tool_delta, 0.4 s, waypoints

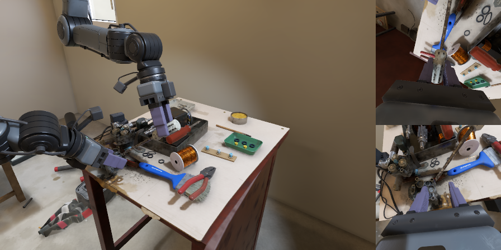R -194 382 524, 46 70 55, 76 2 -65, 50. L -53 298 532, 25 91 -33, 31 25 92, 28. Base. Camera 440, 0 47 88, 100 -1 0

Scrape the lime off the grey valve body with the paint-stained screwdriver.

R495500504499498499499 L515480468513477519472 B500500500
